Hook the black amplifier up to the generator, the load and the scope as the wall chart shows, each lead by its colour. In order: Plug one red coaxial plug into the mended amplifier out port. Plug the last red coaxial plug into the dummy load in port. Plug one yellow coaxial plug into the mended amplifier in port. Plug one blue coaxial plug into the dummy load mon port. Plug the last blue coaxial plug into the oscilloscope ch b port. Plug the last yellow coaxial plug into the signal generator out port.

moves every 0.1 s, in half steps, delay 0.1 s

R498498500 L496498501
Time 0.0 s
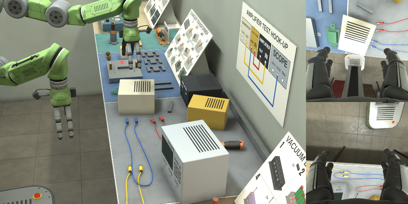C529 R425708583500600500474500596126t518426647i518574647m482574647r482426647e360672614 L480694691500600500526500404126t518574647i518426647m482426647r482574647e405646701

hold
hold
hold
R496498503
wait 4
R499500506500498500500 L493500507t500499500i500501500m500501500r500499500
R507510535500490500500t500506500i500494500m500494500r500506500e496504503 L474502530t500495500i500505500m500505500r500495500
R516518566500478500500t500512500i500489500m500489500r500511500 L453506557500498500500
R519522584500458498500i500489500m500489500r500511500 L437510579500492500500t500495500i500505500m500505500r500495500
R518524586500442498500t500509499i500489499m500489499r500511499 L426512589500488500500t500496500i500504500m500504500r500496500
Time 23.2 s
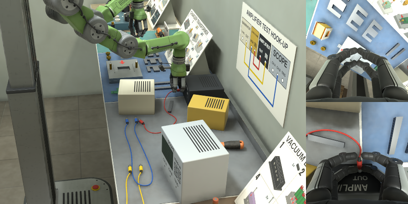C529 R531744715498600500487500599013t518490630i518519630m482517631r482492630e472667668 L483707800500600500570500429000t518507646i518494646m482493646r482506646e430669750

Ri500503501m500502499
hold
Ri500500501m500501500
Ri500499500
R495502497t500501500
R489508499501496498500
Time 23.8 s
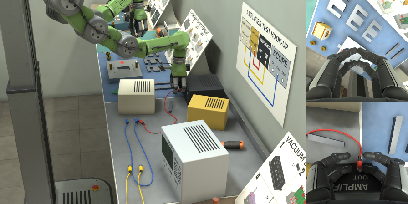C529 R532744714498600500487500599026t518479630i518521631m482520630r482481630e472668668 L483707800500600500570500429000t518507646i518494646m482493646r482506646e430669750

R486514502501492496500i500499500
Rt500501500i500499500
R496502499
hold
hold
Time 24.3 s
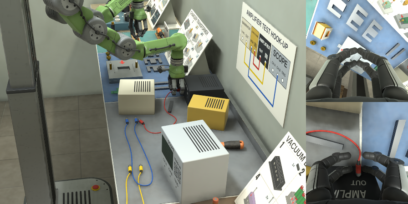C529 R530747715500600500483500599024t518480630i518520631m482520630r482481630e470669668 L483707800500600500570500429000t518507646i518494646m482493646r482506646e430669750

R496498499
R494498500t500502500i500497500m500497500r500502500
R494500500t500504500i500495500m500495500r500505500
Rt500504500
Rt500504500i500495500m500495500r500505500
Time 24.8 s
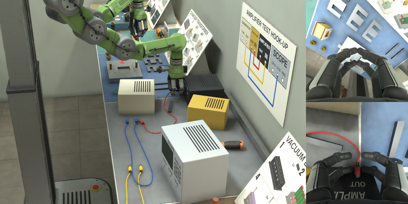C529 R529747715500600500484500599017t518484630i518516631m482516630r482484630e470670668 L483707800500600500570500429000t518507646i518494646m482493646r482506646e430669750

Ri500495500m500495500r500505500
Rt500503500i500495500m500495500r500505500
Rt500503500i500495500m500499500r500502500
Rt500504500i500495500m500501500r500499500
Rt500504500i500495500
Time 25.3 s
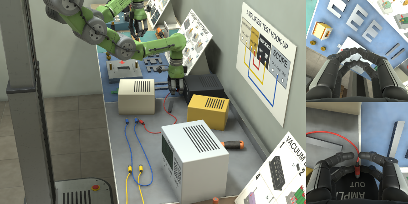C529 R529747716500600500483500599006t518488630i518510631m482514631r482487631e470670668 L483707800500600500570500429000t518507646i518494646m482493646r482506646e430669750

Rt500504500i500495499
Rt500504500i500494499
Rt500504500
Rt500504500i500495500
Rt500504500i500494500
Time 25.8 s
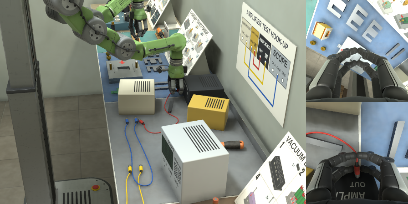C529 R529747716500600500484500599000t518493631i518506632m482514631r482486631e470670668 L483707800500600500570500429000t518507646i518494646m482493646r482506646e430669750

Rt500504500i500494499
Rt500505499
Rt500506498
Rt500503496i500493495m500496498r500504498
Rt500508493i500485490m500488494r500512494
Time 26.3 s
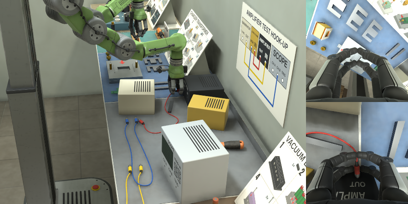C529 R529747716500600500484500599000t518494633i518506634m482514631r482486631e470669668 L483707800500600500570500429000t518507646i518494646m482493646r482506646e430669750

R499498498t500514488i500476481m500480487r500520487
R502494499t500520484i500470473m500474480r500527479
R507490502t500520483i500469472m500474480r500527479
R515488502
R521488502501500498500r500526480
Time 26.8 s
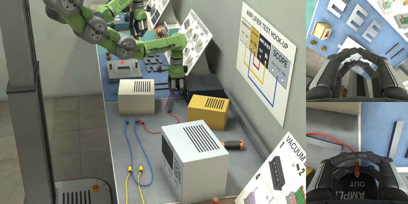C529 R529747716498600499484500599000t518495631i518505632m482511629r482488629e471668669 L483707800500600500570500429000t518507646i518494646m482493646r482506646e430669750

R522488504
R520492502
R516496499
R512496498
R508492498
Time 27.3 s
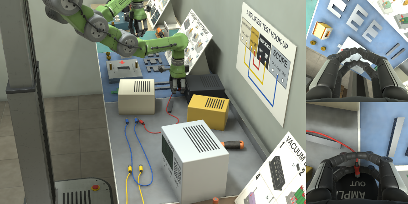C529 R531747716499600500483500599000t518495631i518505632m482511629r482489629e473667670 L483707800500600500570500429000t518507646i518494646m482493646r482506646e430669750

R501490498
hold
hold
hold
R506494500
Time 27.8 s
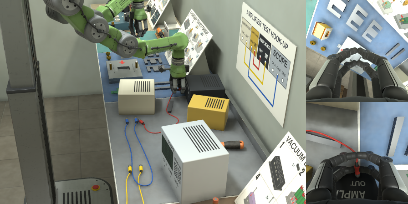C529 R531746716499600500483500599000t518495631i518505632m482511629r482489629e472667669 L483707800500600500570500429000t518507646i518494646m482493646r482506646e430669750

R510494505
R516494505
R521494506
R525492507
R529490506
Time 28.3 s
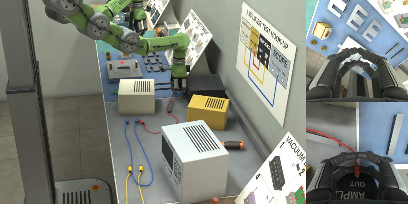C529 R533747718499600500484500599000t518495631i518505632m482511629r482489629e475663672 L483707800500600500570500429000t518507646i518494646m482493646r482506646e430669750

R531488505
R533488505r500526481
R534486502
R534484500
hold
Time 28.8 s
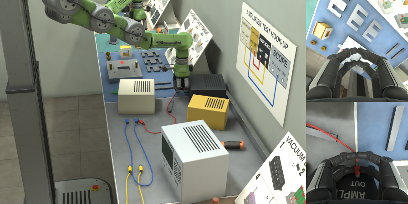C529 R536747719498600499483500599000t518495631i518505632m482511629r482489629e481654676 L483707800500600500570500429000t518507646i518494646m482493646r482506646e430669750

R524488497
hold
R522490495
R517490495
R508488493
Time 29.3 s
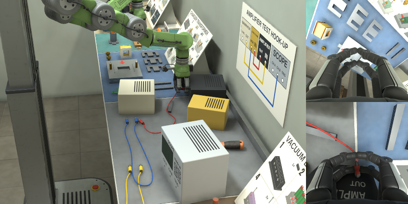C529 R536747719499600500483500599000t518495631i518504632m482511629r482489629e481654676 L483707800500600500570500429000t518507646i518494646m482493646r482506646e430669750

R508488493
R508490493m500474481
hold
hold
hold
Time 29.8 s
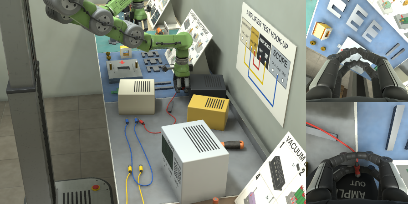C529 R536747719499600500483500599000t518495631i518504632m482511629r482489629e478659674 L483707800500600500570500429000t518507646i518494646m482493646r482506646e430669750

hold
R504494501508510500500
R497494505515520500500
R497494505516524499500
R499494504515524500500
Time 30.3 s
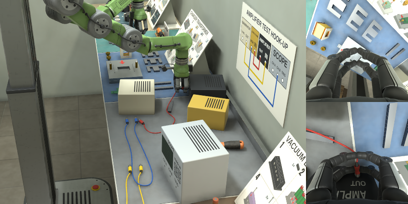C529 R535747720499600508495492600000t518495631i518504632m482511629r482489629e476664670 L484707800500600500570500429000t518507646i518494646m482493646r482506646e430669750

R499494504510516499500
hold
R506496498
R511494496
R518492497
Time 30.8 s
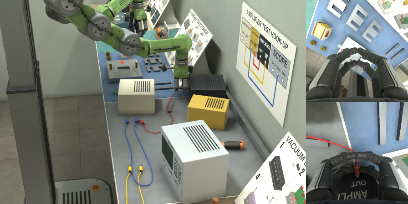C529 R535747721499599512502488599000t518495631i518504632m482511629r482489629e475665669 L483707800500600500570500429000t518507646i518494646m482493646r482506646e429669750

R522488497
R526486496
R530486497
hold
R522490497r500526480
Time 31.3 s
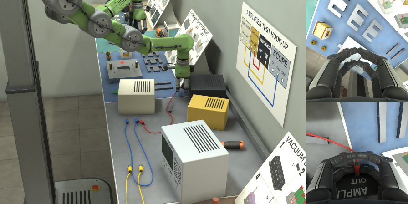C529 R537746721499599512502488599000t518495631i518504632m482511629r482489630e478661671 L483707800500600500570500429000t518507646i518494646m482493646r482506646e430669750

R520492496
R520492496
R511492496
R505492496
R505492496
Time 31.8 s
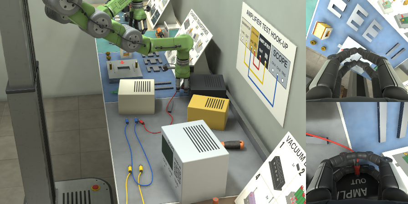C529 R537747721500599512502488599000t518495631i518504632m482511629r482489629e477663670 L483707800500600500570500429000t518507646i518494646m482493646r482506646e430669750

hold
hold
hold
R501494496
R495496497
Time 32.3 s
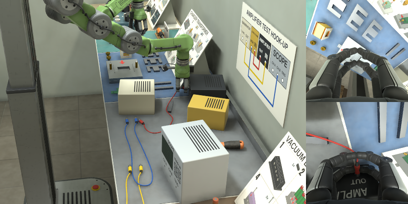C529 R537746721500599512501488599000t518495631i518504632m482511629r482489629e476664670 L483707800500600500570500429000t518507646i518494646m482493646r482506646e430669750

hold
hold
hold
Rt500519484i500470473m500475481r500525481 L508500464
R494490495500498500500t500512489i500479481m500481487r500519487e502500501 L524502428e494494468
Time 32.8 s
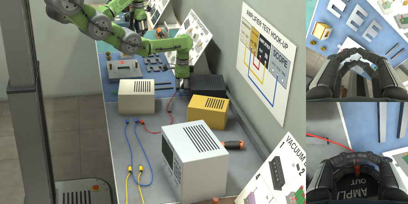C529 R537746721500599512502488599000t518495631i518504632m482511629r482489629e476664669 L484708797500600499570500429000t518507646i518494646m482493646r482506646e429669748

R488460489498492501500t500498496i500498493m500496496r500504496e487512491 L532504407e492488461
R480430481496480499500t500487500i500513498m500507501r500493500e477518486 L535504395500498500500
R466416471488462495500t500486502i500515500m500509500r500492500 L534504391t500497499
R452434458480446496500t500489503i500514502r500489503 L534504393500498500500
R448450453484436496500t500496500m500506501 L539506394
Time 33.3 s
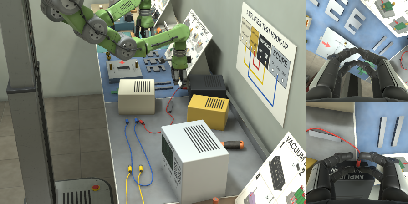C529 R530731715500600504475497597019t518481631i518516630m482518630r482482630e468670666 L494709770499600501571501430000t518507646i518494646m482493646r482506646e428669738

R449458451491430499500t500499499 L541508395498496499500m500504498
R448468447496428501500 L541508393
R448474447499426502500 L539506394
R448480447499426502500 L535502402499498498500t500498499
R447484449498428501500 L529502412
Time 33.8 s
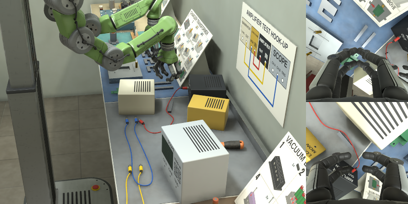C529 R517723702501600501420500560023t518480630i518520631m482520630r482480630e456677656 L505712742499600500573501431000t518507646i518494646m482493646r482506646e432671732

R445488450498428501500 L523502430
R444492448498426501500 L518502449
R444496446498426501500 L508500472
R443498444499428502500 L501500491
R438498440499428502500
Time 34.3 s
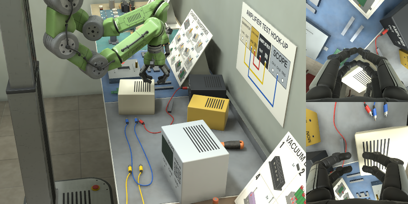C529 R502721688501600501400501497023t518480630i518520631m482520630r482480630e441679644 L509712730500600500573500431000t518507646i518494646m482493646r482506646e436672729

R433500437498430501500
R430504434498440501500 L498498501500500500500
R429508432498454501500
R443514444498476501500 L498498499
R462518464 Lm500503499
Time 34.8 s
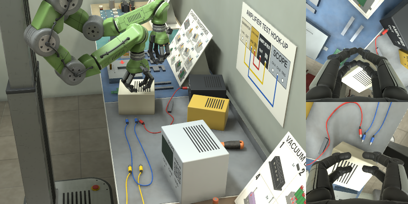C529 R485722671501600501413501451023t518480630i518520631m482520630r482480630e422679630 L509712730500600500573500431000t518507646i518494646m482493646r482506646e436672729

R480512481
hold
Lr500497498
R498500501
hold
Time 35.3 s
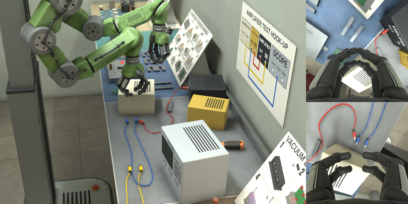C529 R482724668500600500413500451023t518480630i518520631m482520630r482480630e419679628 L510712730500600500573500431000t518507646i518494646m482493646r482506646e436672729

Lr500497499
L496498501
hold
hold
hold
B501501496
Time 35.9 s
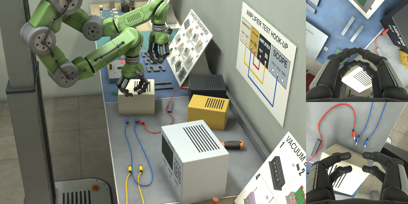C529 R482724668500600500413500451023t518480630i518520631m482520630r482480630e419679628 L509712730500600500573500431000t518507646i518494646m482493646r482507646e436672729

B504506485
B507511469
B511517454
B514521443
B517524435
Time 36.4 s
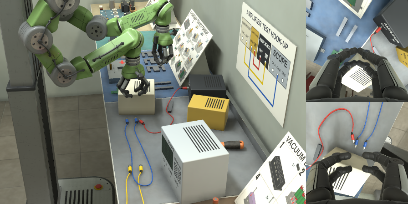C529 R483724665500600500408500461023t518480630i518520631m482520630r482480630e416679633 L517712723500600500565500424000t518507646i518494646m482493646r482507646e446672731

R502500504500498500500 Lm500504499 B518524431
L500500500r500496499 B517524432
B515522438
Lm500504498 B513519446
Lr500496498 B510514458
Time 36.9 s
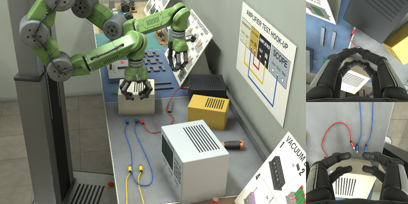C529 R486724658500600500401500484023t518480630i518520631m482520630r482480630e412679643 L533712707500600500544500410000t518507646i518494646m482494646r482507646e465672731

B507509473
B503504489
hold
hold
hold
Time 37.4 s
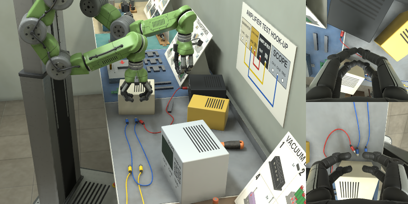C529 R486724655500600500400500490023t518480630i518520631m482520630r482480630e411679645 L536712701500600500538500408000t518507646i518494646m482494646r482506646e468672730

hold
hold
R508524501498486504500e515516502 Lm500503499
R516548500498472507500e527520503
R520556498497468508500
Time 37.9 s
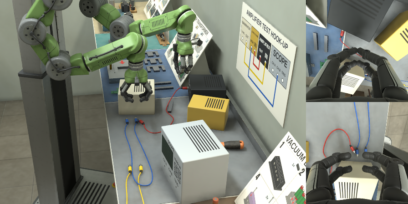C529 R487728655498600499401498483023t518480630i518520631m482520630r482480630e414682645 L536712701500600500538500408000t518507646i518494646m482494646r482506646e469673730

R520554498497468508500 Lm500503498
R518556500497468508500
R518556500498468507500
R518556500498468507500 Lr500497499
R516554500497470505500
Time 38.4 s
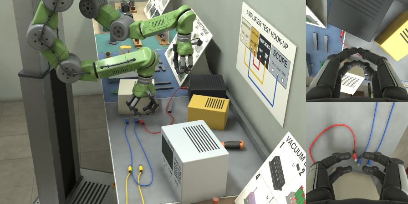C529 R493743655490599495412489454023t518480630i518520631m482520630r482480630e424684647 L536712701500600500538500408000t518507646i518494646m482493646r482506646e469673730

R510546499497482503500
R503538500
R497528500
R497518500
hold
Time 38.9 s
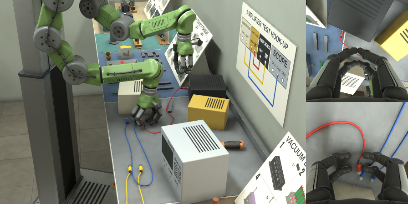C529 R495754654488599492418486445023t518481630i518519631m482520630r482480630e426686647 L536712701500600500538500408000t518507646i518494646m482493645r482506646e469673730

hold
R497502500t500499501r500499501
Rt500503501i500497500m500498500r500501501
Rt500505501i500495500m500496500r500504501
Rt500504501 Lm500504499
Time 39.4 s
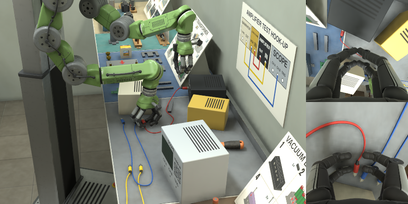C529 R495755655489599492418486445020t518482630i518519631m482519630r482482630e426686647 L536712701500600500538500408000t518507646i518494646m482493645r482506646e469673730

Rt500503501i500495500m500496501r500504501
Rt500502501i500495500m500496501r500504501
Rt500502500i500495500m500495500r500504500
Rt500503500i500495500m500495500r500505500
Rt500503500i500499500m500495500r500500501
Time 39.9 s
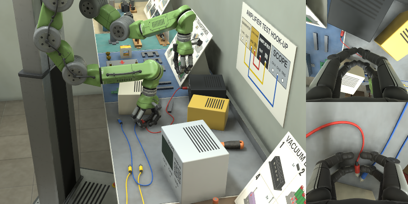C529 R495754655489599492417486445010t518487631i518514631m482513631r482487630e426686647 L536712701500600500538500408000t518507646i518494646m482493646r482507646e469673730

Rt500504500m500500499
Rt500504500m500500499r500499500
Rt500504500
Rt500504500
R497502500t500504500
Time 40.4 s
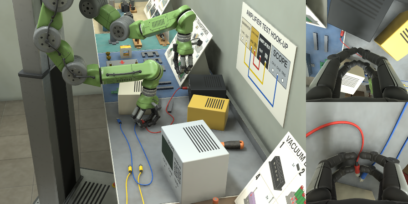C529 R495755655489599492417486445004t518493631i518513631m482513631r482487630e426686647 L536712701500600500538500408000t518507646i518494646m482493646r482507646e469673730

Rt500504500
Rt500503500
Rt500504500
Rt500500499i500497499m500497499r500502500
Rt500501498i500494497m500493497r500506498
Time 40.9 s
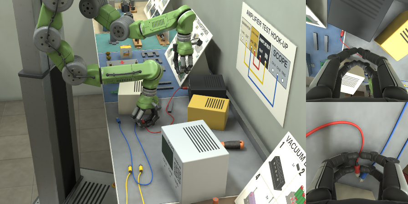C529 R495755655489599492417486445000t518498631i518513631m482513631r482487630e426686647 L536712701500600500538500408000t518507646i518494646m482493646r482507646e469673730

Rt500503496i500490495m500490495r500509496
Rt500504497
hold
hold
hold
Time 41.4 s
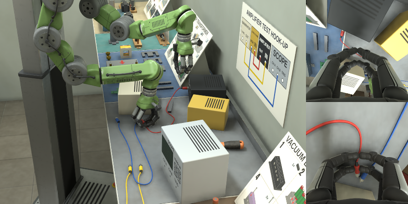C529 R495755655489599492417486445000t518498629i518512630m482511630r482488630e426686647 L536712701500600500538500408000t518507646i518494646m482493646r482507646e469673730

hold
hold
hold
hold
hold
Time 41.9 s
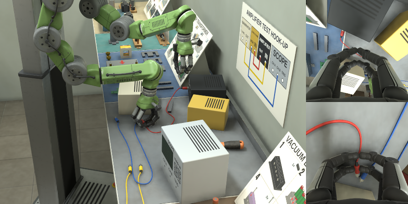C529 R495755655489599492417486445000t518498629i518512630m482511630r482488630e426686647 L536712701500600500538500408000t518507646i518494646m482493646r482507646e469673730

hold
hold
hold
Lr500496498
hold
